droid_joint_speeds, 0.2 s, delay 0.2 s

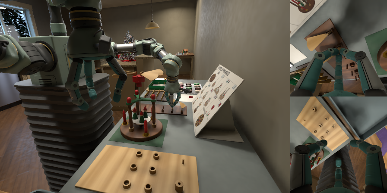R joints 123 64 -103 109 -117 126 -18, 421 -365 286, 1 -2 -100, -95 -32 -1, 67, tips 0 -42 147, 36 21 146, -37 21 147. L joints 94 22 -111 82 -118 97 -61, 558 161 65, 0 19 -98, -2 -98 -19, 3, tips 0 12 147, 8 -4 147, -7 -4 147. Torso joints 385. Base. Camera 614 -660 401, -24 91 -33, 97 24 -4

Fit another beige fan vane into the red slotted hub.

[0.00, 0.00, 0.00, -0.01, 0.00, 0.00, 0.00, 0.52, 0.000, 0.000, 0.000, 0.000, 0.000, 0.000, 0.000, 0.000, 0.000, 0.36, -0.07, 0.11, 0.42, 0.15, 0.33, 0.25, 1.00, 0.000, 0.000, 0.000, 0.000, 0.000, 0.000, 0.000, 0.000, 0.000, 0.000, 0.000, 0.000, 0.00]
